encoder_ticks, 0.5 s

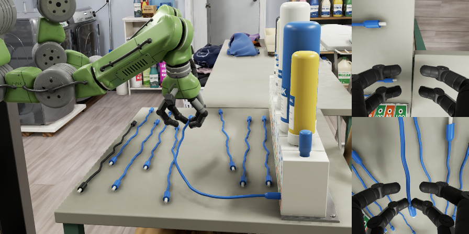R joints -6 -5 80 44 135 150 -39, 533 -85 98, 5 27 -96, -99 16 0, 27, tips 18 -21 130, 18 21 130, -18 8 144, -18 -10 144. L joints 32 -14 69 73 71 -150 -55, 478 400 90, 30 0 -96, 0 100 0, 26, tips 18 21 131, 18 -21 130, -18 -21 130, -18 21 130. Torso joints 613. Base. Camera 709 -1188 463, -17 94 -29, 98 17 -4
1985,1990,2962,2546,3585,3755,1599,27,18,-21,130,18,21,130,-18,8,144,-18,-10,144,2413,1890,2834,2880,2861,346,1418,26,18,21,131,18,-21,130,-18,-21,130,-18,21,130,613,0,0,2048

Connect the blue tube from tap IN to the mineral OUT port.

2105,2054,2829,2650,3589,3700,1901,26,18,-21,131,18,21,131,-18,-4,137,-18,5,137,2413,1890,2834,2881,2861,346,1418,27,18,21,131,18,-21,130,-18,-21,130,-18,21,130,613,0,0,2048
